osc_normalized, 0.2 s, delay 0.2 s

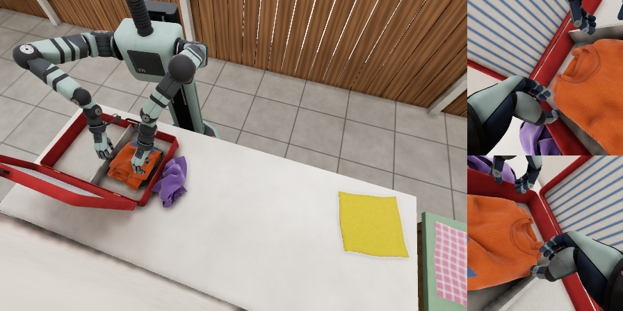R 484 -117 111, -1 1 -100, 97 24 0, 30, tips 13 18 104, 18 61 105, 4 60 105, -10 61 102. L 522 51 111, 0 0 -100, -92 39 0, 30, tips 13 -18 104, 17 -61 105, 3 -61 105, -11 -61 102. Base. Camera 933 532 1082, -48 -9 -87, -17 99 0

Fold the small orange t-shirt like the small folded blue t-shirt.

[0.047, -0.004, -0.144, 0.001, -0.011, -0.078, 0.24, 0.000, 0.000, 0.000, 0.000, 0.000, 0.000, 0.000, 0.000, 0.000, 0.000, 0.000, 0.000, 0.039, -0.023, -0.144, 0.000, 0.000, 0.000, 0.25, 0.000, 0.000, 0.000, 0.000, 0.000, 0.000, 0.000, 0.000, 0.000, 0.000, 0.000, 0.000, 0.000, 0.000, 0.000]
